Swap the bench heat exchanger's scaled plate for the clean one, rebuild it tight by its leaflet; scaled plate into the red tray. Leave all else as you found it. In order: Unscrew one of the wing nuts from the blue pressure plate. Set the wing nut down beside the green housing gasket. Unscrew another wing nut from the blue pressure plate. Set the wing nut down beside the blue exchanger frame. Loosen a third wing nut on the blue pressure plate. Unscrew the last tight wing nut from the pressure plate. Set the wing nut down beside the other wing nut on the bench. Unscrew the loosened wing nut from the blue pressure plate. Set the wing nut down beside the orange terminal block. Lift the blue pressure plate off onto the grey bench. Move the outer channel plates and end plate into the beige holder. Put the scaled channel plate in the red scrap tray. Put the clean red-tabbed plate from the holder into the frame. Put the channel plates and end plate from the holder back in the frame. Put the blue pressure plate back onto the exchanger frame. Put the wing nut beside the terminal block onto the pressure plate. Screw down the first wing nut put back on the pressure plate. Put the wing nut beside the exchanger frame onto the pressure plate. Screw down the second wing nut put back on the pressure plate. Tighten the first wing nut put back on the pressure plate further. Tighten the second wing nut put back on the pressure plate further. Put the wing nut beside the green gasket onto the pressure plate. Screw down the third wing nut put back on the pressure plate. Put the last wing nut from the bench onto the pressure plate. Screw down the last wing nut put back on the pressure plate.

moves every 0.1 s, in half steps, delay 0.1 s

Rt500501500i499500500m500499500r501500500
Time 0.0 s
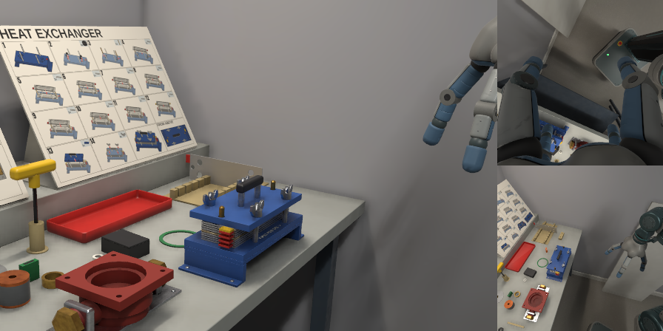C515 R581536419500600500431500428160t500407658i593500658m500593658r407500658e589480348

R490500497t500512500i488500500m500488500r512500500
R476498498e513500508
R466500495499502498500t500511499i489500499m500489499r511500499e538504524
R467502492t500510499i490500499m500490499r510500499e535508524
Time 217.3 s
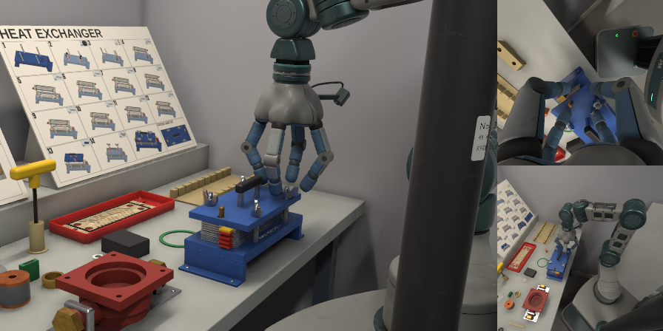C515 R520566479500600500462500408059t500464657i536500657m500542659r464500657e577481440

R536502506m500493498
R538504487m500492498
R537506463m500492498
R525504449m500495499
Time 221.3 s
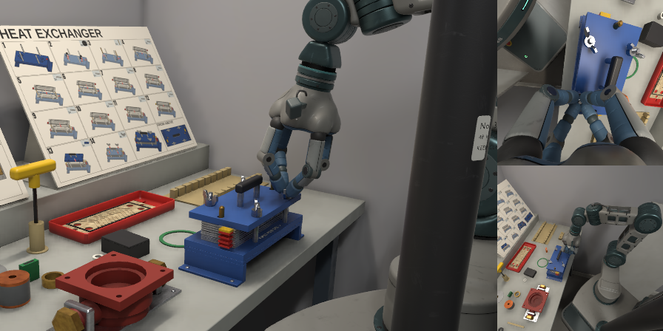C515 R521566469483598500465494593010t500485655i512500654m500514655r488500654e591482432

R502502499481604501500t500502499i497500499m500495498r503500499
R502502499481604501500i498500499m500496498r502500499
R500502500481604501500t500501500m500497499r501500500
R500502500481604501500i499500499
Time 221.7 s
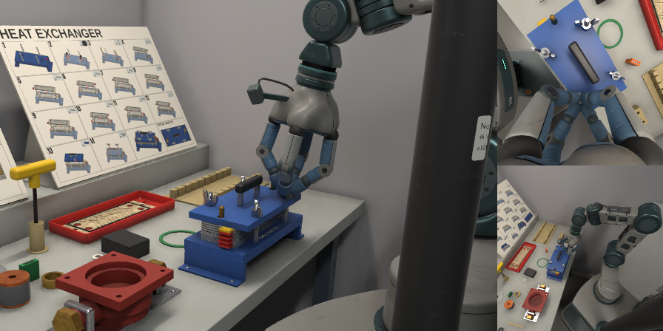C515 R521566469482598500538507592010t500486656i512500654m500514655r489500654e591482432

R500502500483596500500t500501500i499500500m500498499r500500501
R500502500490562500500t500499500i500500501
R500502500496524501500i501500501m500499500r499500501
Ri503500501m500501501r498500501
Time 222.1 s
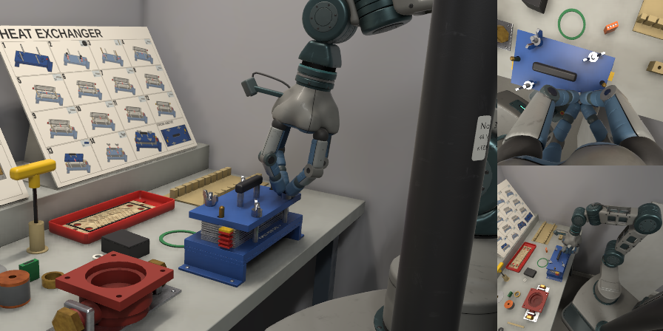C515 R521566469483598501585515550010t500485656i512500655m500514656r488500655e591482432

Rt500499501m500502501r497500501
R502502499500496500500m500501501r498500501
R500496500504476499500t500499500i499500500m500499500r501500500
R500488500507458500500m500500499r501500499
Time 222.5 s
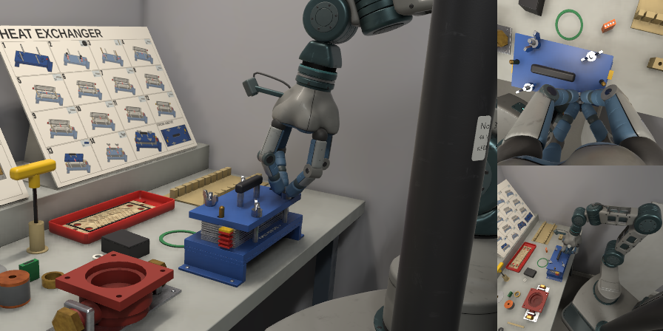C515 R521566469482598500586515549014t500483657i515500656m500516656r486500656e591482432

R500478500506468501500i500500499m500501499r500500499
R500472500504480499500t500502500i498500499m500499499r503500499
R500476500509452498500i499500500r501500500
R498486501514412499500t500500501i501500501m500500501r499500501
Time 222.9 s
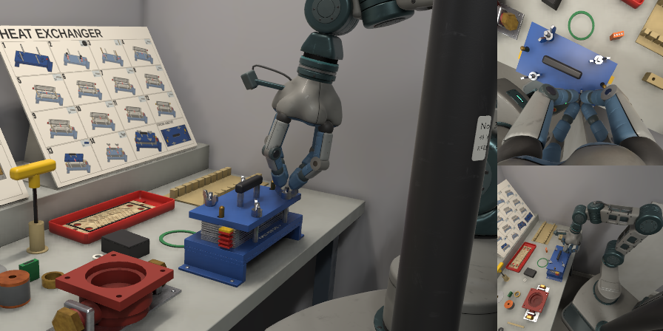C515 R521562469482598500573513567014t500484656i514500655m500516656r486500655e592483431

R500492500519390499500i503500502r497500502
R500492500520386500500t500498501m500502502r496500502
R500490500520384500500i503500501r497500501
R500490500520386500500i502500501
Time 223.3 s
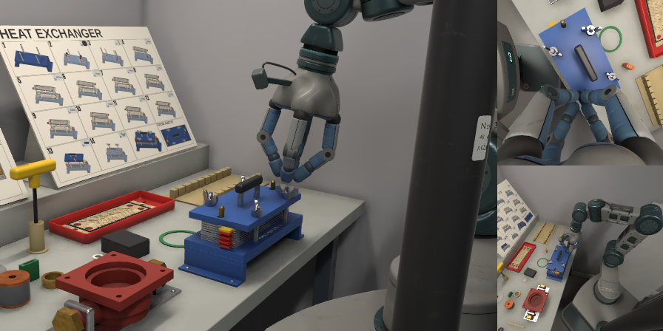C515 R521560469483598500511502599014t500484657i515500657m500516657r485500657e592483431

R500492500522386499500t500499500
R500492500522386499500
R500490500520386497500
R500490500520386497500
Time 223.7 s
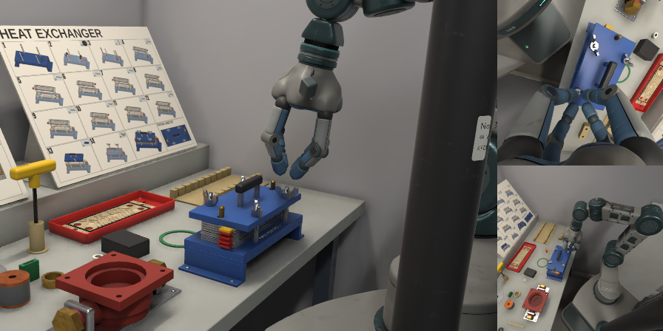C515 R521558469482598500434488574016t500482657i517500657m500517658r483500657e592483430

R498496501519386499500
R500500500520386500500
R500504500520386500500
R500506500522384499500
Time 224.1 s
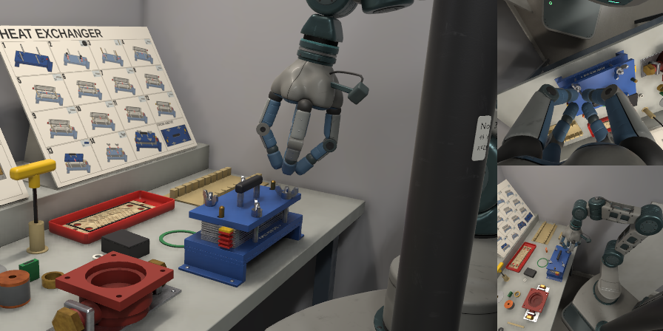C515 R521557469483598500402483499016t500482657i517500658m500517658r483500657e592483430

R500508500522384499500e502494506
R500510500522386499500
R502510499520386500500
R499510498519386499500
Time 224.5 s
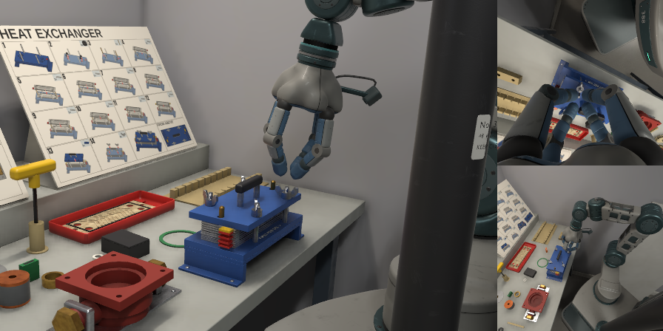C515 R521558469483598501435489425016t500482657i517500658m500517658r483500657e592482431

R498508501522386499500
R500508500522386499500
R500508500522386499500
R500512500519392499500
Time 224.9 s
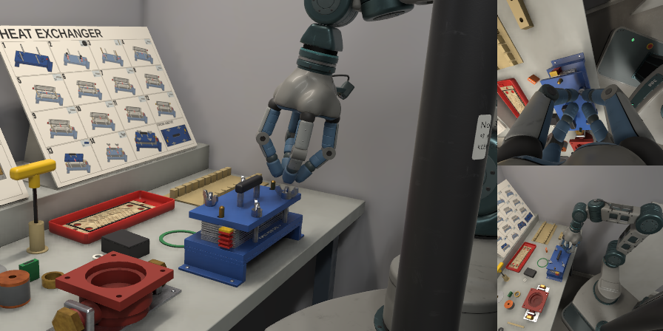C515 R521560469483598501512503401016t500482657i517500658m500517658r483500657e592482431

R502524499513432501500
R500536500506474501500
R500528500
R500510500
